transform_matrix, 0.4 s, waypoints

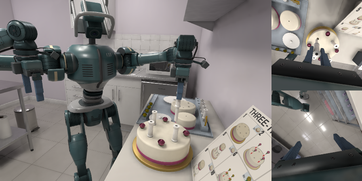R 302 -308 252, 0 0 -100, 96 29 0, 110. L 533 200 234, 0 1 -100, 66 -75 0, 23. Base. Camera 927 -282 438, -79 53 -30, 54 84 4
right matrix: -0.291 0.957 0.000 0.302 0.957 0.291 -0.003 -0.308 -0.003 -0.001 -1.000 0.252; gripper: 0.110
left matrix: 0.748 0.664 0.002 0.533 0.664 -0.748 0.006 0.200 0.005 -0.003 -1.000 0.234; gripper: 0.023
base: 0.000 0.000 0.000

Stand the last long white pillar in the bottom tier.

right matrix: -0.297 0.955 -0.005 0.302 0.955 0.297 0.010 -0.308 0.011 -0.002 -1.000 0.252
left matrix: 0.747 0.664 0.006 0.535 0.664 -0.747 0.002 0.196 0.006 0.002 -1.000 0.226; gripper: 0.017
base: 0.000 0.000 -0.001
